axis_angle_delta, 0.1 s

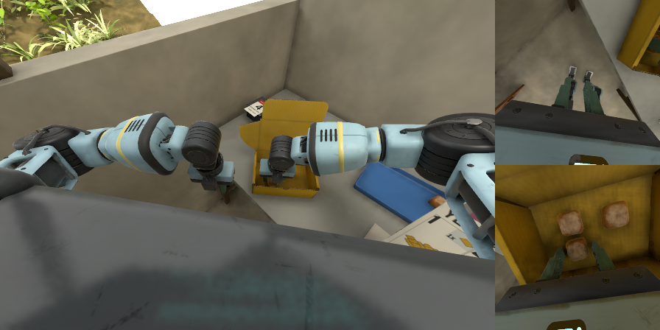R 457 -36 34, 17 0 -99, 8 -100 1, 52. L 342 139 123, 0 0 -100, 6 -100 0, 24. Base. Camera 132 12 589, 55 9 -83, 16 -99 0

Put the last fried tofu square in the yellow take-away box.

right position: 0.0 0.0 3.8
left position: 0.0 0.0 0.0
base: 0.0 0.0 0.0
